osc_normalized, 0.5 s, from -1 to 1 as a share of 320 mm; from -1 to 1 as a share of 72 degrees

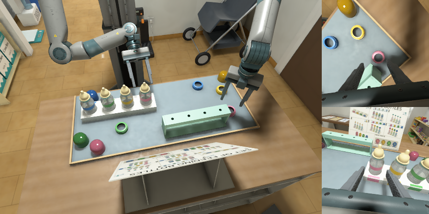R 444 108 107, 83 14 -54, 16 -99 0, 73. L 590 503 102, -1 -1 -100, 54 84 -1, 76. Base. Camera 1077 115 764, -59 8 -80, 12 99 1

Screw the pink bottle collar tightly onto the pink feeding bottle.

[0.000, -0.001, 0.000, 0.000, -0.003, 0.002, -0.13, 0.003, 0.016, -0.075, 0.000, 0.001, 0.007, -0.18, 0.000, 0.000, 0.000]
